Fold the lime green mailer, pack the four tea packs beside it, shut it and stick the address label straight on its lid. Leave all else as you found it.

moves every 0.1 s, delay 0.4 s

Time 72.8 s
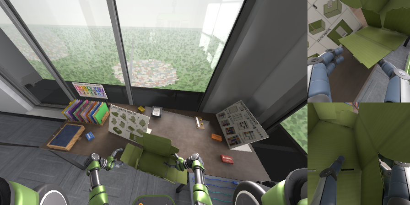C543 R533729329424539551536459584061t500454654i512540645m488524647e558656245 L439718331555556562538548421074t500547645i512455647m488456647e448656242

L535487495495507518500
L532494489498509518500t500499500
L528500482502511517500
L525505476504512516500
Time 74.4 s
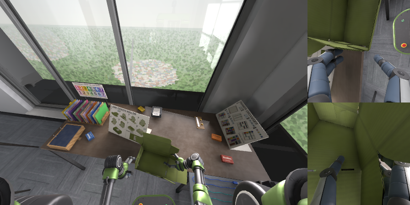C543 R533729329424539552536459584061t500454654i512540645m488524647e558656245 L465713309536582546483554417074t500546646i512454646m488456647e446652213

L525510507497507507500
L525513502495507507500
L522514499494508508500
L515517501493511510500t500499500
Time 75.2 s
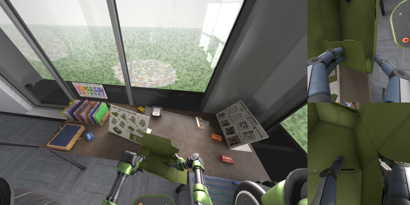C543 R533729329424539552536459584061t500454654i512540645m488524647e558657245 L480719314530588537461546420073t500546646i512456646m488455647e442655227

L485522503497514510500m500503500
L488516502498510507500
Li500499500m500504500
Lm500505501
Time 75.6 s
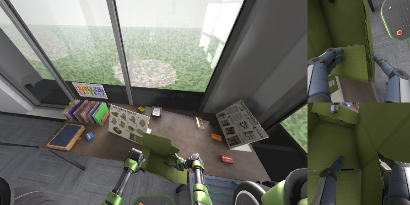C543 R533729329424539552536459584061t500454654i512540645m488524647e558656245 L479725315525593528445537425073t500545646i512456647m488454646e444656234

L499502500m500506501
hold
Lm500507500
hold
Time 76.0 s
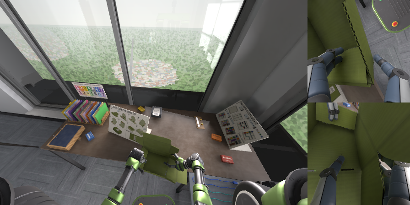C543 R532729329424539551536459584061t500454654i512540645m488524647e558657245 L476730315521595524435532431074t500545646i512456646m488453646e445656235

L496501503499507504500t500495500i500505500m500501500
L490501508500520510500m500499500
L485501514500534515500t500495500i500505500
L483500519500544517500t500500499i500505500
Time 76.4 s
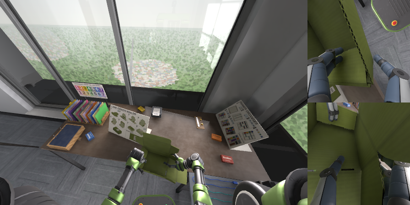C543 R532729329424539551536459584061t500454654i512540645m488524647e558657245 L476730315521595524434531431073t500545646i512456646m488454647e445656235

L485499525500549517500i500505500
L491499530501552516500t500501500i500505500m500501500
L498498530504549514500i500505500m500501500
L503499524508541511500t500494500i500504500m500504500
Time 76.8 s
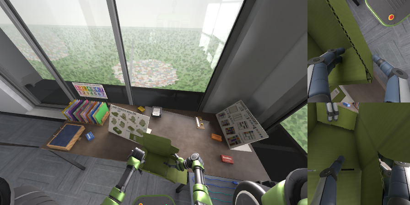C543 R533729329424539552536459584061t500454654i512540645m488524647e558657245 L473730317516597519417524449068t500542646i512460646m488452647e446656238

L504499516511530508500t500483498i500512499m500512500
L505500508512521506500t500474494i500519496m500519498
L504499504510513504500t500477493i500520495m500518498
Lt500479493i500525494m500520496
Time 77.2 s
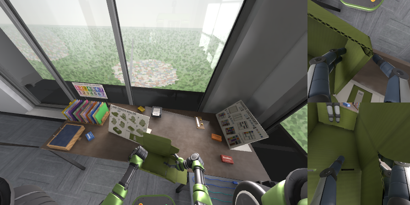C543 R532729329424539552536459584061t500454654i512540645m488524647e558656245 L470730325509599514400509501067t500542645i512464647m488452647e447656241

L501500502503503501500t500485496i500526494m500516497
Lt500490498i500526494m500515497
Lt500491498i500526493m500514497
Lt500490496i500526492
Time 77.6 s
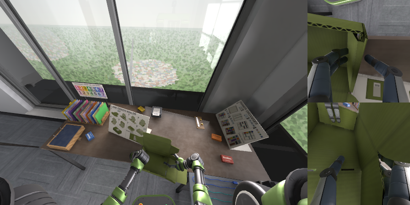C543 R532729329424539552536459584061t500454654i512540645m488524647e558657245 L471730328507597524403501526028t500516640i512471646m488470645e444656237

L499501501t500489496
Lt500488495i500525492m500512496
L500501500t500488495m500511497
Lt500487495i500520493
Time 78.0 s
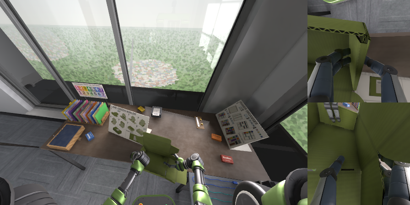C543 R532729329424539552536459584061t500454654i512540645m488524647e558657245 L472729329507597525404500528017t500510640i512476647m488477645e444656237

Lt500487495i500516495m500507499
L502500500i500516494
Lt500486494i500517494
L503501500t500485493i500518493m500508498
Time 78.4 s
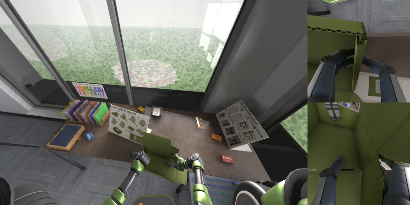C543 R533729329424539552536459584061t500455654i512540645m488524647e558656245 L472730329507597525404500527004t500507639i512486645m488485643e444656236

hold
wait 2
L501502500t500484491
L500502501
L499502501
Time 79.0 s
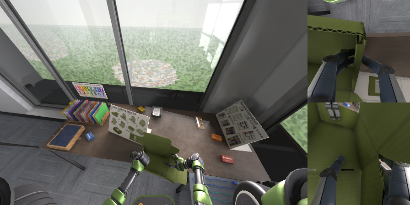C543 R533729329424539552536459584060t500455654i512540645m488524647e558656245 L472729329507597525404500527004t500507640i512486647m488485645e445656236

L498501501
L498501501
L497502501
L496502502i500520492
L496501502
L495501502
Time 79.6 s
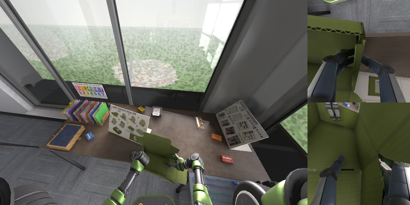C543 R532729329424539552536459584061t500455654i512540645m488524647e558656245 L471729329508597525404501527004t500506640i512486647m488485645e444656236

L495501502
L494502502i500522490m500511496
hold
Lt500488493i500524490
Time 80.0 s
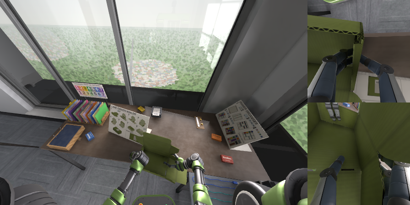C543 R532729329424539552536459584061t500455654i512540645m488524647e558657245 L470729329508597525404501527004t500504640i512484647m488483645e444656236

hold
hold
Lt500494497i500513496m500507498
L497501501t500499500i500501500m500501500
L499500501t500501500i500499500m500499500
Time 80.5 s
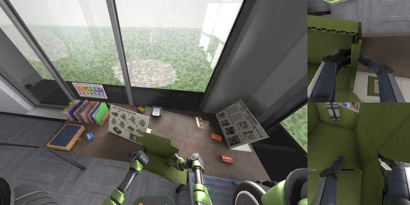C543 R532729329424539552536459584061t500454654i512540645m488524647e557657245 L470729329508597525404501527004t500503639i512483647m488482645e444656236

L503499500t500503500i500498500m500498500
L506495499t500504500i500498499m500498499
L507491499t500510502i500495499m500495500
L506491499t500514504i500497499
Lt500514504m500498501
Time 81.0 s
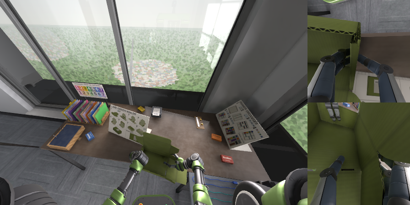C543 R532729329424539552536459584061t500455654i512540645m488524647e558656245 L470729329508597525404500527008t500505640i512479648m488479646e444656236

Lt500510504m500502501
Li500501500
hold
hold
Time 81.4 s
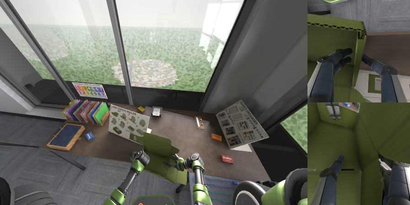C543 R533729329424539552536459584060t500455654i512540645m488524647e558656245 L472727328507597525404500527025t500518643i512476647m488475646e444656236

Lt500501500
L500498501t500496500i500505500m500504500
L501485504500501500500t500495500i500506500m500505500
L501470507500502499500t500495500i500506500m500505500
L501459507498501493500t500495500i500506500m500505500
L500458505496500485500t500495500i500506500m500505500
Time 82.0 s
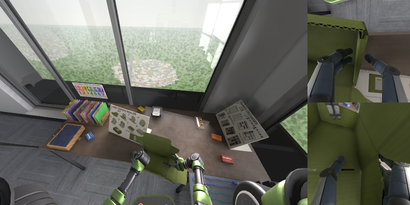C543 R533729329424539552536459584061t500455654i512540645m488524647e558656245 L472726328507597525404500527026t500522645i512479647m488479647e444656236

L502468503492500477500t500495500i500506500m500505500
L506480502490500471500t500495500i500506500m500505500
L512494500487501468500t500495500i500506500m500505500
L516504499486502469500t500495500i500506499m500505500
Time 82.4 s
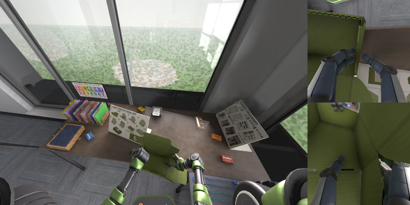C543 R533729329424539552536459584061t500455654i512540645m488524647e558656245 L472716330514596523404507528014t500516645i512485647m488484647e444656235

L513512499489502477500t500495500i500506499m500505500
L508516500t500495500m500505500
L504519500t500499500i500501500m500501500
L501520500t500493497i500505498m500505498
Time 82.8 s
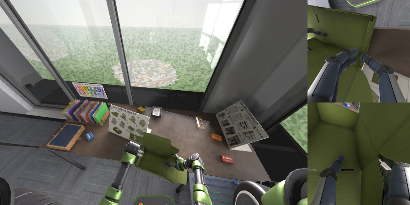C543 R533729329424539552536459584061t500455654i512540645m488524647e558656245 L477712330548587509414544525001t500510646i512493647m488490647e446656236

L501520500t500485492i500512494m500512494
L500521500499500500500t500481488i500518490m500518491
L501521499t500484490i500520490m500518491
L502521498t500490495i500516492m500515493
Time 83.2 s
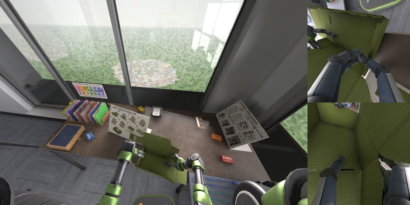C543 R533729329424539552536459584060t500455654i512540645m488524647e558657245 L478717330554584506418552524000t500504644i512495646m488494646e447656238

Lt500500501i500510496m500508496
Lt500507505i500504499m500503499
L505517497t500514507i500500501m500499501
Li500500501m500499501
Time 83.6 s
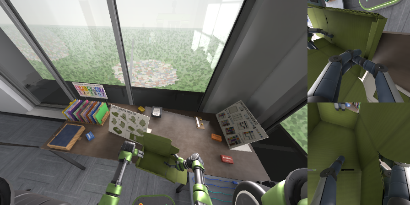C543 R533729330424539552536459584060t500455654i512540645m488525647e558657246 L477719331554584507417551524000t500492636i512498645m488497645e447656239

Lt500514507
Lt500514507
L504507497i500501501m500499501
L504487498t500514507
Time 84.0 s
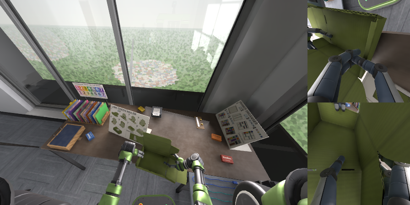C543 R533729330424539552536459584060t500455654i512540645m488525647e558657246 L477719331553584507417550524000t500492636i512496646m488495646e447656240

L504473498
L502463499t500511505i500498501
R501508501 L501465500
L500478499
Lt500509503
